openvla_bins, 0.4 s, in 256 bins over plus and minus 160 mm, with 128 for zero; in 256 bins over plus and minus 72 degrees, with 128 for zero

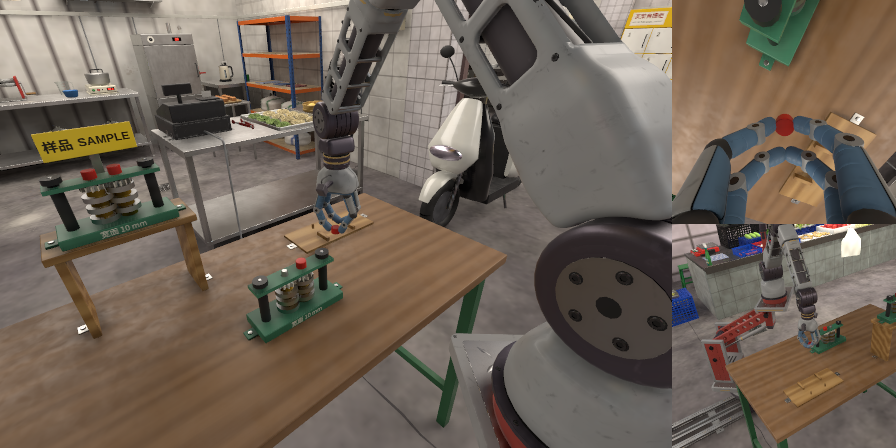R 6 -2 813, 3 87 50, -92 -17 35, 16, tips 18 -15 146, 18 17 146, -18 7 143, -18 -5 142. Base. Camera 516, -2 -87 -49

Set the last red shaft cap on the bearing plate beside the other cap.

84 136 71 127 95 109 2 128 128 128 128 128 128 128 128 128 128 128 128 128 128 128
